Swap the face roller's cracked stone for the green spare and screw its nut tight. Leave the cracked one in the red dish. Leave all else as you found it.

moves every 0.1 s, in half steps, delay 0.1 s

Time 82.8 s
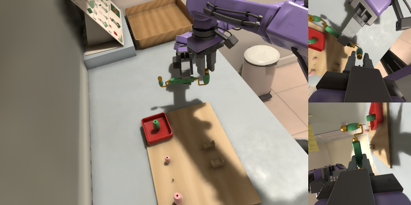C544 R507618388493502400500600502019e579623491 L523612389500600500583500555026e566552317

hold
L500500500
hold
L502500501500526500474
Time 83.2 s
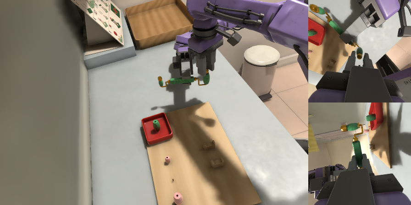C544 R507618388493502400500600502019e579623491 L523612389500600501581500559026e566552317

L500500500500570500500
L500500500500612500500
L500500500500634500500
L501500498500644500500
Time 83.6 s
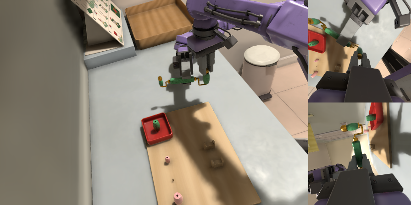C544 R507618388493502400500600502019e579623491 L523612389500600501597500523014e565553317

L501500498500646500500
L500500500499646502500
L500500500499646502500
L500500500499646502500
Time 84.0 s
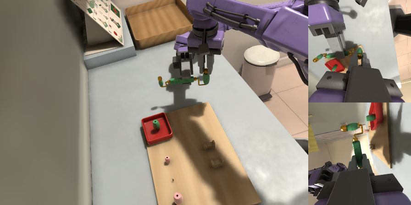C544 R507618388493501400500600501019e579623491 L523612389500600500583500444014e563555316

L500500500500646500500
L498500499499646502500
L500500500499646502500
L500500500499648502500
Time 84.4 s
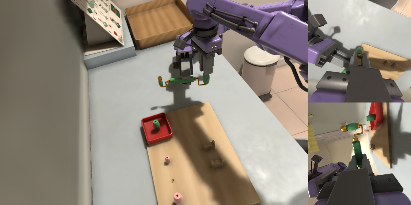C544 R506618388493501400500600501019e579623491 L523612389500600500514500401014e562557315

L500500500499648502500
L500500500499646502500
L498500499499646502500
L500500500499646502500
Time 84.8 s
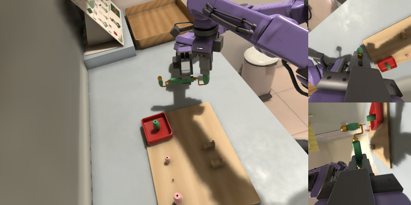C544 R507618388493501400500600501019e579623491 L523612389500600500436500423014e561558314

L500500500499646502500
L500500500499646502500
L500500500500646500500
L500500500500648500500
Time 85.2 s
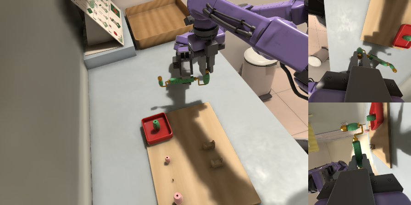C544 R507618388493501400500600501019e579623491 L523612389499600500400499496014e560559314

L499500502500648500500
L499500502500646503500
L500500500500646503500
L502500501502646501500
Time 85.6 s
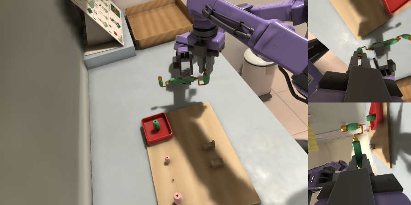C544 R507618388493501400500600501019e579623491 L523612389500600501430499572014e559560313

L502500501500646500500
L500500500500622500500
L500500500500578500500
hold
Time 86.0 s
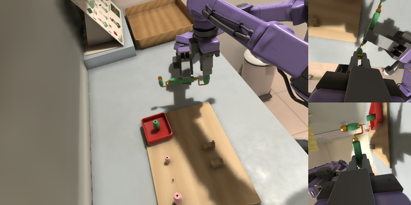C544 R507618388493502400500600502019e579623491 L523612389500600501500499600014e559561313

hold
hold
hold
L502500501500454500512e506492502
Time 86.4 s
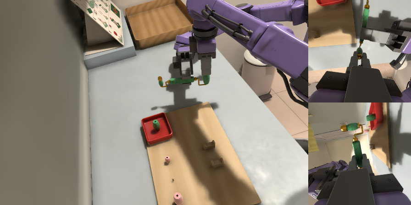C544 R507618388493502400500600502019e579623491 L523612389500600501509499600014e559561313

L502500501500408500500
L500500500500370500500
L500500500500358500500
L500498500500354500500
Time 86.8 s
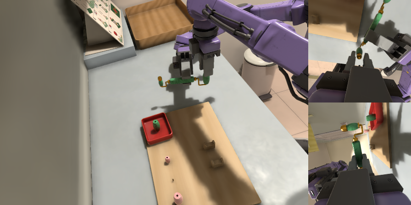C544 R507618388493502400500600502019e579623491 L523612389500600501460499592026e560559313

L500498500500354500500
L500498500500354500500
L501500498500354500500
L501500498500352500500
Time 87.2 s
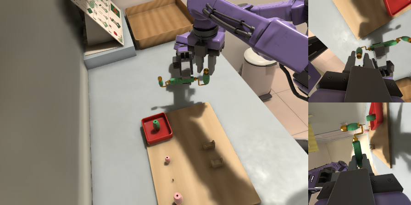C544 R507618388493502400500600502019e579623491 L523612389499600500405499532026e560559314

L501500498500352500500
L500500500500354500500
L500500500500354500500
L500500500502354501500
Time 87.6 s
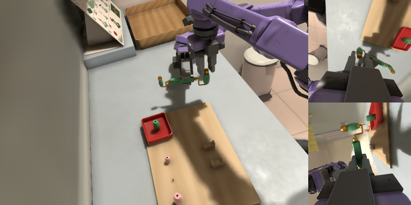C544 R507618388493502400500600502019e579623491 L523612389499600500413499451026e561558314

L500500500502354501500e509490502
L501500498500354500500
L503500500501354498500
L502498501500354500500
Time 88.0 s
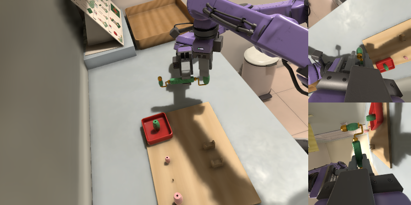C544 R507618388493502400500600502019e579623491 L523612389500600500477500403026e562557315

L500500500500354500500
L500500500500354500500
L500500500500352500500
L502498501500352500500
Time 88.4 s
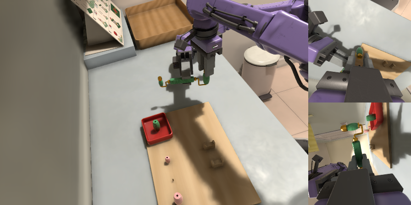C544 R507618388493502400500600502019e579623491 L523612389500600500557500418026e563556315

L500500500500354500500
L500500500500354500500e512488505
L500500500501354498500
L501498498501354498500
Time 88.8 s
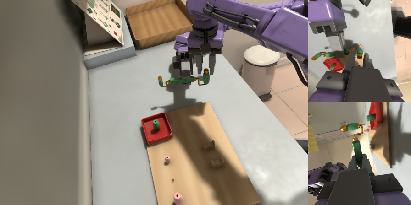C544 R507618388493502400500600502019e579623491 L523612389500600500599500487026e564554316

L500498500500362500500
L500500500500400500500
L502500501500444500500
hold
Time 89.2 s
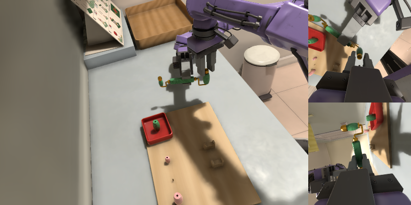C544 R507618388493502400500600502019e579623491 L523612389500600500583499555026e565553317

hold
hold
hold
L500500500500546500474
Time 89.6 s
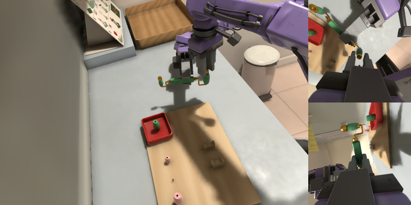C544 R507618388493502400500600502019e579623491 L523612389500600501581499559026e566552317

L500500500500594500500
L501500498500630500500
L501500498500642500500
L501500498500646500500
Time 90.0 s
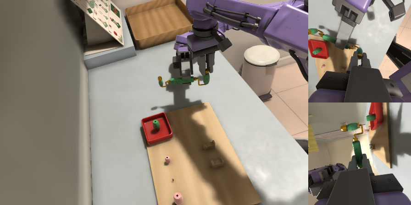C544 R507618388493502400500600502019e579623491 L523612389500600500600500503015e564554316

L500500500500646500500
L500500500499646502500
L500500500499646502500
L500500500499646502500
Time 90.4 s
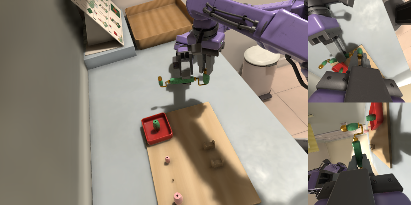C544 R506618388493501400500600501019e579623491 L523612389500600500569500428015e562556315

L500500500500646500500
L500500500500646500500
L498500499500648500500
L498500499499648502500
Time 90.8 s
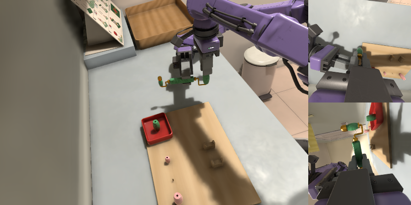C544 R506618388493501400500600501019e579623491 L523612389500600500493500400015e561557315

L500500500499648502500
L500500500499646502500e500500500
L500500500499646502500
L500500500499646502500
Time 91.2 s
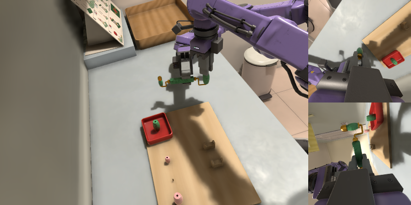C544 R507618388493501400500600501019e579623491 L523612389500600500421500438015e561558314

L500500500499646502500
L500500500499646502500
L500500500500646500500
L500500500500646500500
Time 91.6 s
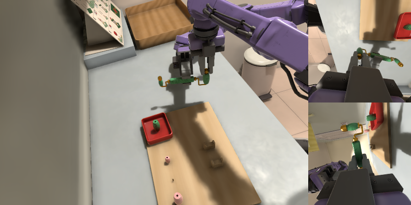C544 R507618388493501400500600501019e579623491 L523612389499600500401499517015e560559314

L500500500500646500500
L500500500499648502500
L500500500499648502500
L502500501500648500500
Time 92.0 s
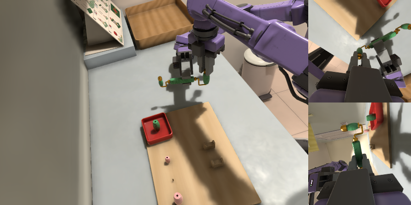C544 R507618388493501400500600501019e579623491 L523612389499600501447499585015e559560313

L502500501500638500500
L502500501500600500500
hold
L500500500500520500500
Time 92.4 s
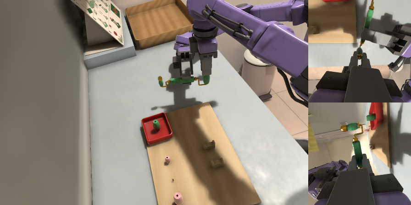C544 R507618388493501400500600501019e579623491 L523612389500600501507499600015e559561313

hold
hold
hold
L500500500500458500511
L500500500500414500500
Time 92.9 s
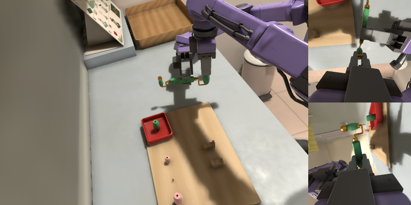C544 R507618388493501400500600501019e579623491 L523612389500600501508499600015e559561313

L500500500500380500500
L501498498500368500500
L503498500500366500500e507490504
L502500501500364500500
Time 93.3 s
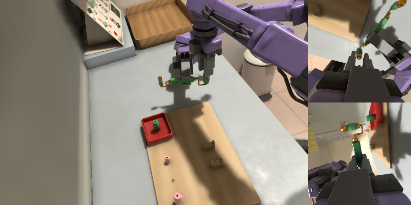C544 R507618388493502400500600502019e579623491 L523612389500600501447499585026e559560313

L502500501500364500500
L500500500500364500500
L498498499500364500500
L498500499500364500500
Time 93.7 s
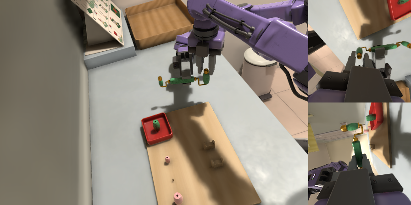C544 R507618388493502400500600502019e579623491 L523612389499600500403499523026e560559314

L500500500500364500500
L503500500502366501500
L501500498502366501500
L501500498500364500500
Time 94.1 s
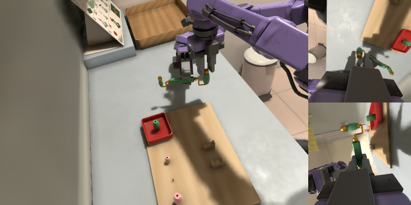C544 R507618388493502400500600502019e579623491 L523612389499600500414499448026e561558314

L500500500500364500500
L500498500500364500500e508490506
L500498500500364500500
L500498500500364500500
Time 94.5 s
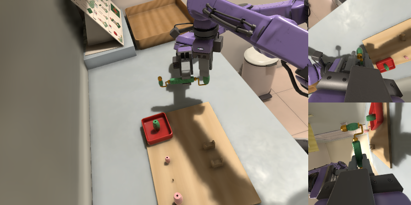C544 R507618388493502400500600502019e579623491 L523612389500600500475499403026e562557315

L502500501500364500500
L502500501500366500500
L500500500500366500500
L501500498500366500500
